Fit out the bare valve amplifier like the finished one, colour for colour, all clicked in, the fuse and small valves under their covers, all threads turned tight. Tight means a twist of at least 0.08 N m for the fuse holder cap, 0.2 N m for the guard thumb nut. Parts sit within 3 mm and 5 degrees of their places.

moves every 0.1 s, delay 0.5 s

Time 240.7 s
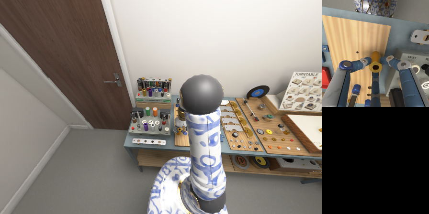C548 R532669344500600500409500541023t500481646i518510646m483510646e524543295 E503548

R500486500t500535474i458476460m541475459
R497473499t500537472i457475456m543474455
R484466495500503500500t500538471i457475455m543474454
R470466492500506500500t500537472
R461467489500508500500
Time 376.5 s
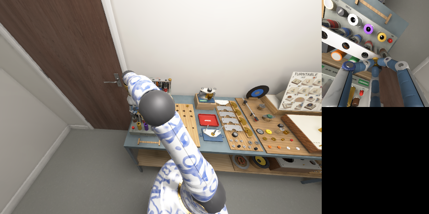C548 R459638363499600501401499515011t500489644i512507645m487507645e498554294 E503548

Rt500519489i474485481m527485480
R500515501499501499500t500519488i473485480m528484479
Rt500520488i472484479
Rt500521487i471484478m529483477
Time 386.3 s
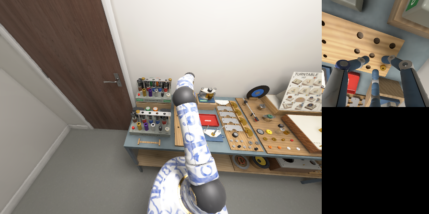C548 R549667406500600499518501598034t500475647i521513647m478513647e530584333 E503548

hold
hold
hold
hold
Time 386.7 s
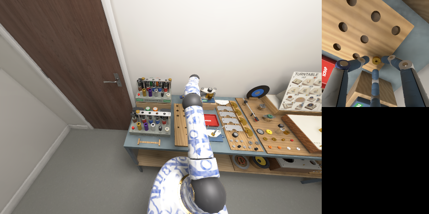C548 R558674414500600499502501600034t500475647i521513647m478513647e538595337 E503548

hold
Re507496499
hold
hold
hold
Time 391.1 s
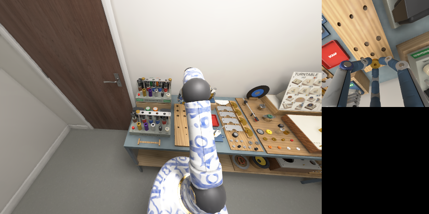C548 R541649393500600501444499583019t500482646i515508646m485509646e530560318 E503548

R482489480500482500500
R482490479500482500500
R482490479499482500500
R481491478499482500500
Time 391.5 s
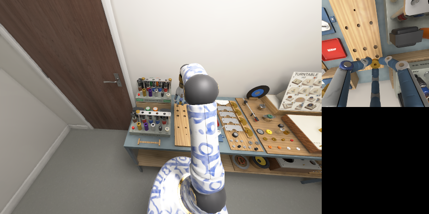C548 R532639382500600500422500562019t500482646i515508646m485509646e529549306 E503548

R481492478499482500500
R481492478500482500500
R481493479500482500500
R483494481499484500500
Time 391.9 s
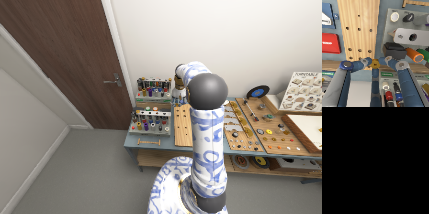C548 R525635373500600500408500539019t500482646i515508646m485509646e529543297 E503548

R488499486499488500500m510493494
R493504492499492500500
R497505496
R498503498
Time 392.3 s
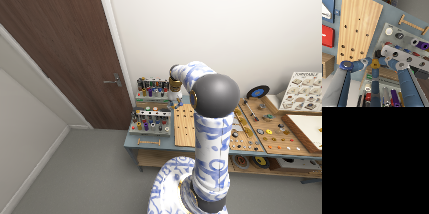C548 R518632365500600501401500517019t500482646i515508646m485509646e529540291 E503548

hold
hold
hold
R500504499
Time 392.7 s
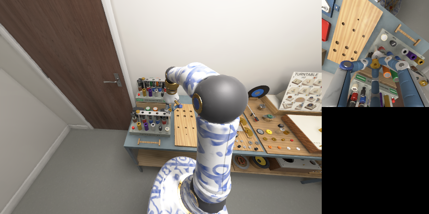C548 R513632359501600500400501501019t500482646i515509646m484509646e529538286 E503548

R500509499
R500511499
R500509499
R500506499
R500504501
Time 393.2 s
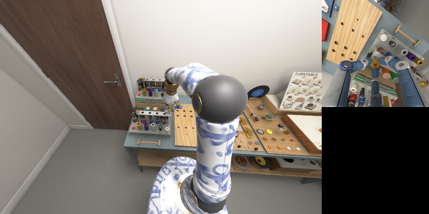C548 R513633359500600500400500501019t500482646i515509646m484509646e529538286 E503548

R500504502
R499503502
R499503503i487494493m509494496
R499503503
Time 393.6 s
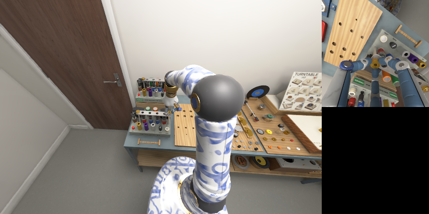C548 R513637358500600500400500501019t500482646i515509646m484509646e529539287 E503548

R499504501
R500502499
R500501499
hold
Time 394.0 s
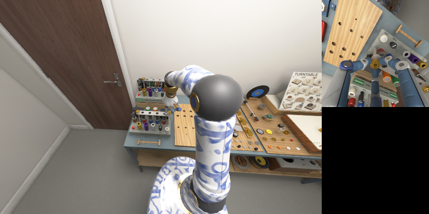C548 R513637359500600500400500501019t500482646i516508646m485508645e529539288 E503548

hold
R500502500i489493494m511494495
R500505500
hold
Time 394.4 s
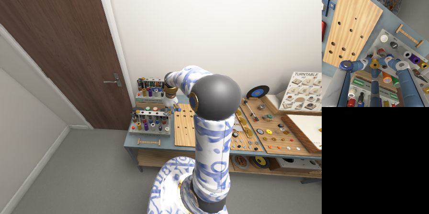C548 R513638359500600500400500501019t500482646i514509646m484508646e528539289 E503548

hold
hold
R501502501500504500500
R501502501500523500500
R501502500500543500500
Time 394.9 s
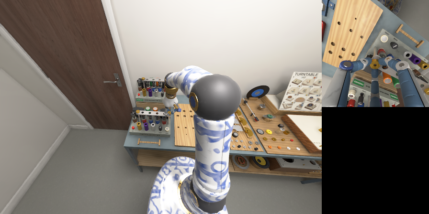C548 R513639359500600500400500501019t500482646i514508645m484508646e528539289 E503548

R501502500500554500500
R500502500500557500500
R500502500500557500500
R501502500500557500500
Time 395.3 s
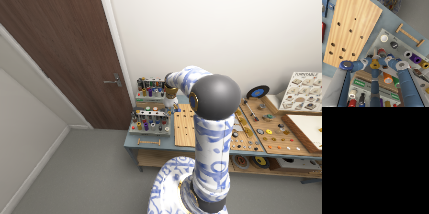C548 R513639359500600500400500507019t500482646i515508645m484508646e528539289 E503548

R501502500501557500500
R501501500501557500500
R501501500500557500500e489502498
R500502500500557500500
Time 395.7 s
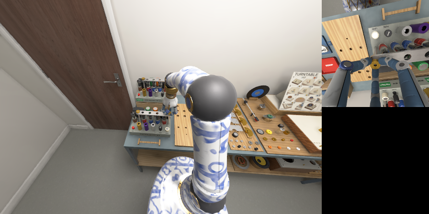C548 R513639359500600500433500574019t500482646i515508646m484509646e526539288 E503548

R500501500500557500500
R501501500500557500500
R501502500500557500500
R500501500501557500500
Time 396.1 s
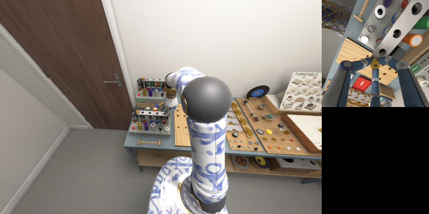C548 R513639359500600500508500600019t500482646i516508646m485509646e524540288 E503548

R500501500501557500500
R500501500500556500500i488495494e485504498
R500501500500557500500
R500501500500553500500
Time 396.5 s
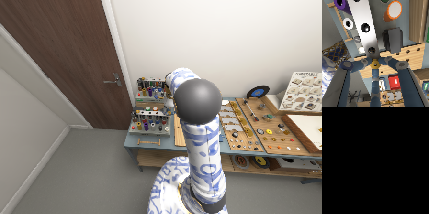C548 R513639359500600500578500562019t500482646i516508646m485509646e519540287 E503548

R500501500500534500500
R500501500500514500500
hold
hold
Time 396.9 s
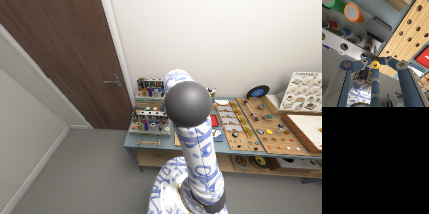C548 R513639359500600500597500475019t500483646i515508646m485509646e513542286 E503548

Rt500507497i491496496m507494496
Rt500502499i497499499m502498499
Rt500499500i501500500m499500500
Rt500499500i501501500m499501500
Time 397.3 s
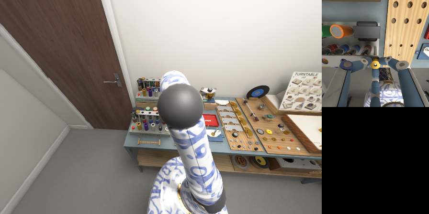C548 R513639359500600500585500447020t500482646i516509646m484509646e511543286 E503548

Rt500498500i501501500m498501500
Rt500497500i502501500m498501500
Rt500497500i502501500m498501500
hold
Ri502501500m498501500
R501498500t500499500i501501500
R501496500500496500500t500498500i501501500
R500497500500477500500m499501500
R500499500500456500500
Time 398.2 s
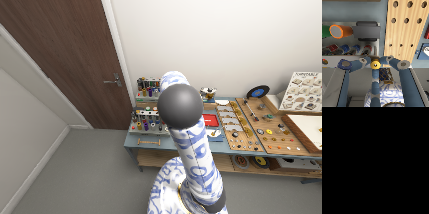C548 R513639359500600500585500447027t500478646i519510646m482511646e511543286 E503548

R500500500500445500500t500500501
R500500499500443500500
R500499500500443500500
R500500500500443500500
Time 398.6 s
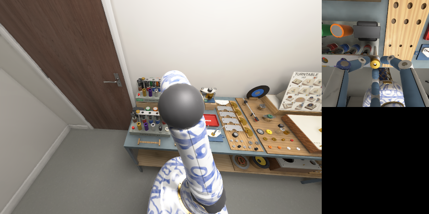C548 R513639359500600500591500459030t500476646i520511646m480512646e512542285 E503548

R500500500500443500500
R500500500499443500500
R501500500499443500500e506499502
R500500500500443500500
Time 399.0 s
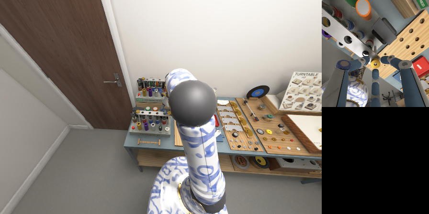C548 R513638359500600500592500539031t500476647i520511646m480512646e518540286 E503548

R500500500500443500500
R500499500500442500500
R500499500499442500500
R500500500499443500500
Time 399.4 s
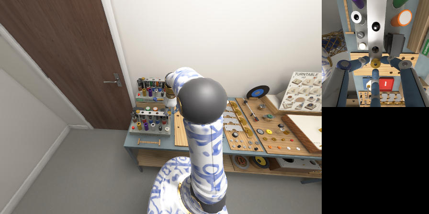C548 R513639359500600500533500594031t500476647i520511646m480512646e522540287 E503548

R500500500500443500500
R501500500500443500500
R501500500500443500500
R500500500500443500500
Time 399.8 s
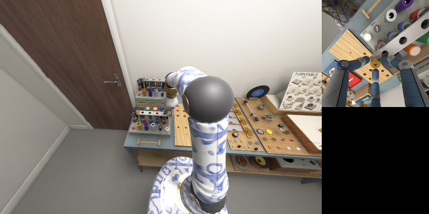C548 R513638359500600500461500592031t500476647i520511646m480512646e524539287 E503548

R499500500500443500500e503500501
R500500500500443500500
R500500500500443500500
R501500500500447500500
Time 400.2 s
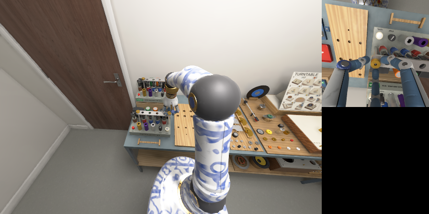C548 R513638359500600500406500533031t500476647i520511646m480512646e528539288 E503548

R500499500500466500500
R500499500500487500500
hold
hold
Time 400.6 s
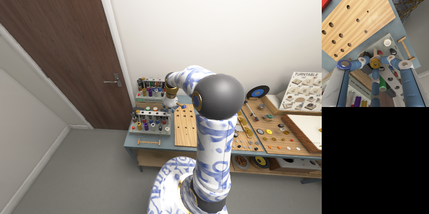C548 R513639359500600500418500443031t500476647i520511646m480512646e531539289 E503548

Rt500504500i498499501m501499501
Rt500506500i497498501m503498501
Ri496498500m504497500
Rt500506500i495497500m505497500
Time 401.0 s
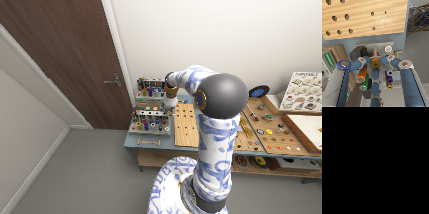C548 R513638359500600500439500421031t500476647i520511646m480512646e532539289 E503548

Rt500501500i495497500m505497500
Rt500502499i499500499m501499499
Rt500505497i495497497m505497497
Rt500510495i490495494m510494494
R500500500500504500500t500512495i487493493m513492493
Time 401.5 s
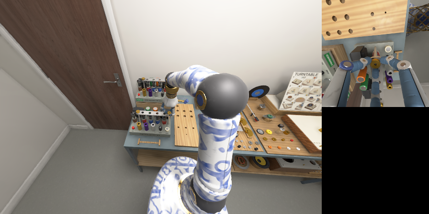C548 R513638359500600500438500421023t500481647i517510647m482510647e532539289 E503548

R500500499500523500500
R500500499500544500500t500510496
R500499499500555500500
R500499500500557500500
R500500500500557500500
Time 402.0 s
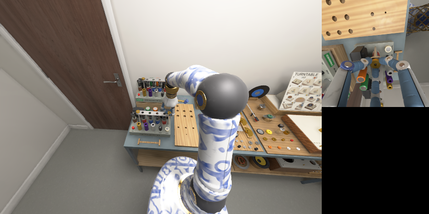C548 R513639359500600500438500422020t500483646i516509646m484510646e532539289 E503548

R500499500500557500500
R500499500500558500500e490501498
R500499500500558500500
R500499500500557500500
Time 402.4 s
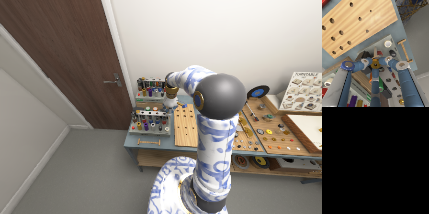C548 R513639359500600500407500464019t500483647i515509646m484509646e530539289 E503548

R500500500500557500500
R500499500500558500500
R500499500500557500500
R500499501501557500500
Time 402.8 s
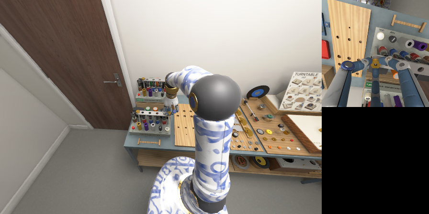C548 R513639359500600500410500544019t500483647i516509646m484510646e527539288 E503548

R500499500501558500500
R501499500500558500500
R501499500500557500500e488502498
R501499500500557500500
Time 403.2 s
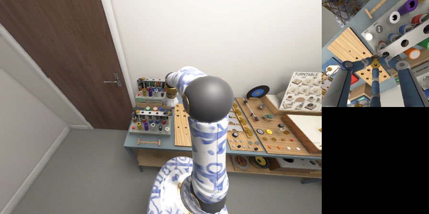C548 R513639359500600500473500596019t500483647i516508646m485509646e524539288 E503548

R501499500501557500500
R501499500501557500500
R501499500500558500500m510492494
R501499500500557500500
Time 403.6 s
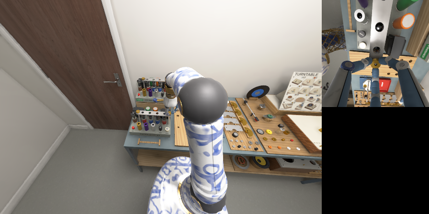C548 R513639359500600500562501578019t500483647i516508646m485509646e520540287 E503548

R501499500500554500500
R501499499500534500500
R500499500500513499500
hold
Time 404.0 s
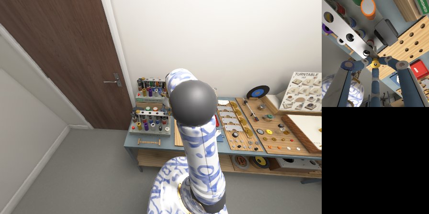C548 R513639359500600500599500517019t500483647i516508646m485509646e517541286 E503548

hold
hold
hold
R501498499
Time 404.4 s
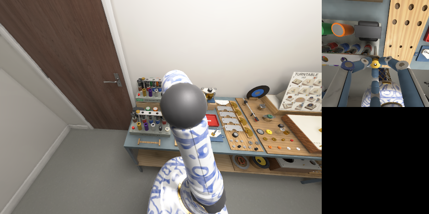C548 R513639359499600500585500448019t500483647i515508646m484509646e512542285 E503548

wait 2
Rt500508496i491496496m509495496
Rt500503499i497498499m503498499
Rt500499500i501500500m499500500
Rt500499500i501501500m499501500
Rt500498500i501501500m498501500
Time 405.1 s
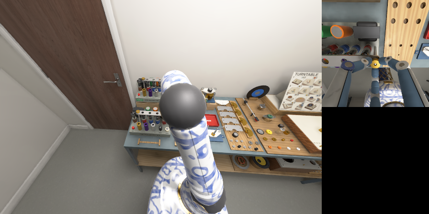C548 R513639359500600500585500447020t500483647i516508646m484509646e512542285 E503548

Rt500498499i502502499
Rt500495499i504503500m496502500
Rm497502500
Rt500497500m498502500
hold
R500500500500496500500t500501500
R500500500500477500500
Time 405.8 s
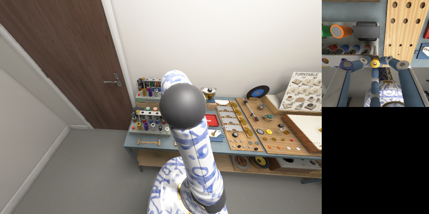C548 R513638359500600500585500447025t500479647i518510646m482510647e512542285 E503548

R500500500500456500500e508497501
R501500500500445500500
R500500500499443500500
R500499500499443500500
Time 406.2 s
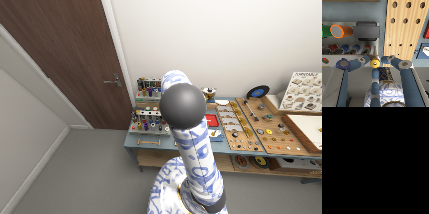C548 R513638359500600500585500447032t500475647i521512646m479512647e512542285 E503548

R500499500500443500500
R500500500500443500500
R500500500500443500500
R500500500499443500500
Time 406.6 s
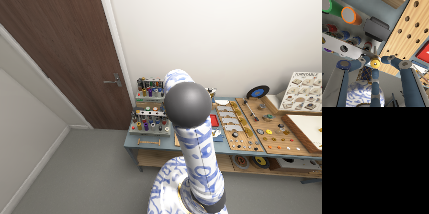C548 R513639359500600500600500498032t500476647i521512646m479512647e515541286 E503548

R501500499499443500500
R500499500500443500500e506500501
R500499500500442500500
R500500500499442500500
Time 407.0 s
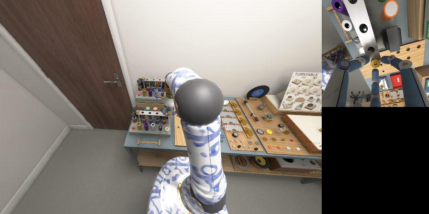C548 R513639359500600500561500579032t500476647i521512646m479512647e521540287 E503548

R500500500499443500500
R500500500500443500500
R500500500500443500500
R500500500500443500500
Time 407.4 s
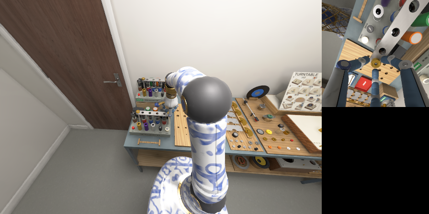C548 R513638359500600500493500600032t500476647i521512646m479512647e524539287 E503548

R501500500500443500500
R500500500500443500500
R500499500500443500500
R500500500500443500500e503500501
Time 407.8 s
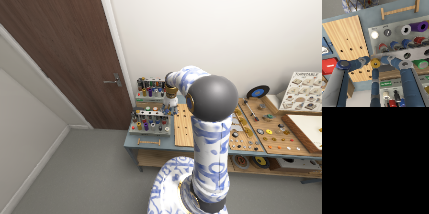C548 R513638359500600500420500561032t500476647i521512646m479512647e527539288 E503548

R500500500500447500500
R500500500500466500500
R501499500500487500500
hold
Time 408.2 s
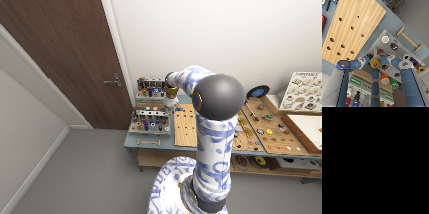C548 R513638359500600500402500482032t500476647i521512646m479512647e530539289 E503548

Rt500503500i498499500m503499500
Rt500505500i496498500m505497500
R500500500t500505500
Rt500505500i496498500m505497500
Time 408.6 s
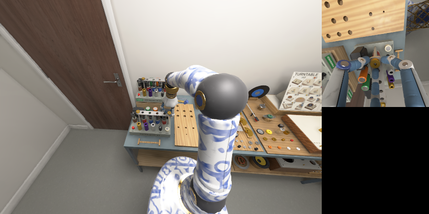C548 R513638359500600500437500423032t500476647i521512646m479512647e532539289 E503548

Rt500503500i496498500m501500500
Rt500500499i496498500
Rt500502499i499500500m502498499
Rt500506498i496497498m508495497
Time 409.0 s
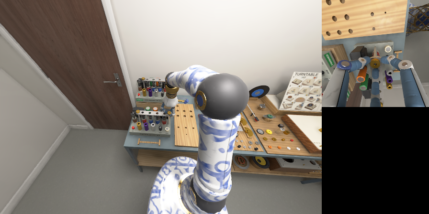C548 R513638359500600500438500421026t500480647i519511647m482511647e532539289 E503548

Rt500509497i492495496m512493495
hold
R500500500500504500500i492495496m510493495
R500500500500523500500
R500500499500544500500m509493495
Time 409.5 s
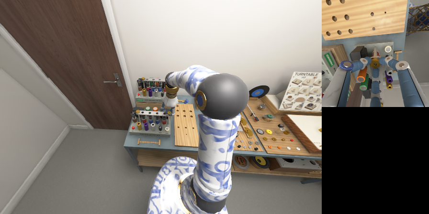C548 R513638359500600500438500421021t500482647i516509647m484510647e532539289 E503548

R500500499500555500500i491496496m510493495
R500500500500557500500t500509496i490496495m511492494
R500500500500558500500t500511495i489495494m512491493
R501500500500557500500i488494494m513491493
R501500500500557500500
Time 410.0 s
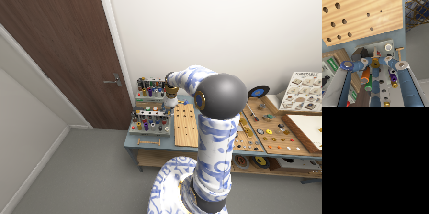C548 R513638359500600500423500437020t500482647i516508647m485510647e531539289 E503548

R500499500500558500500
R500499500500557500500
R500500500500557500500e490501498
R501500500500558500500
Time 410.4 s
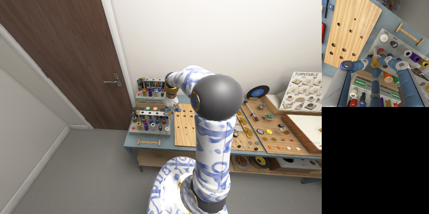C548 R513638359500600500401500515020t500482647i515509646m484509647e529539288 E503548

R501499500500557500500
R501499500500558500500
R501499500501557500500
R501499500501557500500
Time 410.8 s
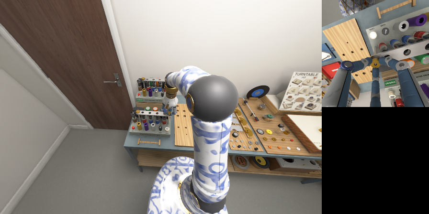C548 R513638359500600500445500583019t500483646i515509646m485510647e527539288 E503548

R501499499500558500500
R500500500500558500500e487502498
R500500500500557500500
R501499499501557500500
